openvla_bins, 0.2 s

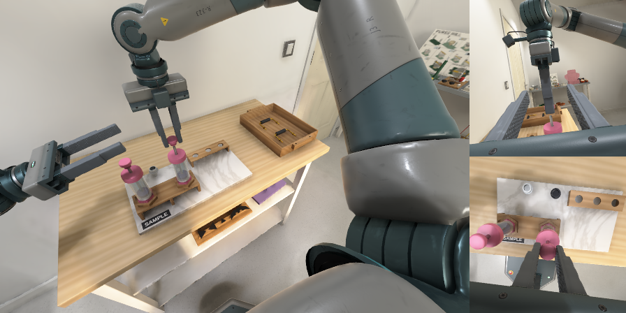R -176 -47 516, 0 71 70, 86 -36 37, 28. L -277 -41 427, 84 -48 24, 52 60 -61, 70. Base. Camera 1462, 0 -71 -70

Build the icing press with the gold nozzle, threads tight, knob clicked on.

129 132 132 128 128 128 36 128 128 128 128 128 128 139 128 128 128
